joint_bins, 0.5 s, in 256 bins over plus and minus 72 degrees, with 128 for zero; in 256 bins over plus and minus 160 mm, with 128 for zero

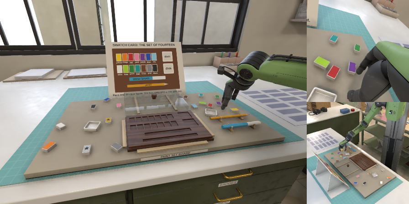R joints 0 32 90 -62 67, 482 -433 56, 16 5 -99, 55 -83 5, 23, tips 15 20 124, 15 74 125, 6 43 74, -10 40 66. Torso joints 885. Camera 169 129 337, 75 -50 -44, -55 -84 1

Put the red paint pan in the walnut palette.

128 128 128 127 129 63 128 128 128 128 128 128 128 128 128 128 128 128 128
